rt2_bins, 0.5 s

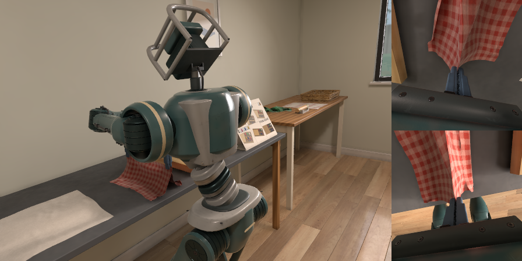R 271 -38 910, 0 1 -100, 1 -100 -1, 2. L 584 -29 908, 14 0 -99, -1 100 0, 2. Base. Camera -569 630 1336, 68 -69 -25, -73 -68 -8

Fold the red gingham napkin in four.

0 128 109 177 128 128 128 255 128 106 177 128 123 128 247 128 128 128
